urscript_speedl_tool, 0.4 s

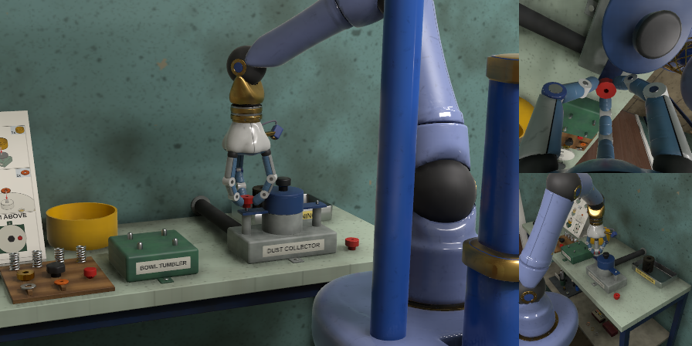R -21 404 1605, 0 100 1, 34 1 -94, 21, tips 0 -19 146, 17 10 146, -15 9 146. Base. Camera 521, 0 22 98, 100 -1 0

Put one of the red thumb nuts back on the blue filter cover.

speedl(in_tool([0.002, 0.002, 0.009, 0.00, -0.01, 0.99]), a=5)
rq_move(244)
set_thumb([0.000, 0.000, 0.000])
set_index([0.000, 0.000, 0.000])
set_middle([0.000, 0.000, 0.000])
set_base([0.000, 0.000, 0.000])
